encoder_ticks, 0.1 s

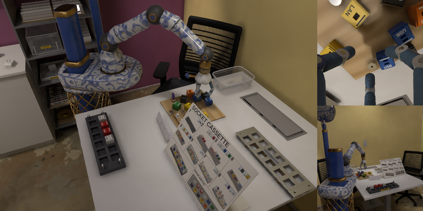R joints 6 51 -5 77 4 52 -72, 612 -88 114, -1 0 -100, 50 86 -1, 54, tips 0 -35 147, 30 17 147, -30 17 146. Torso joints 524. Base. Camera 578 -1228 962, -15 75 -64, 98 18 -2
2118,2630,1995,2927,2098,2642,1233,54,0,-35,147,30,17,147,-30,17,146,524,0,0,2048

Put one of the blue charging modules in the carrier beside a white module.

2095,2691,2014,2820,2082,2676,1214,54,0,-34,147,31,17,147,-30,17,146,524,0,0,2048
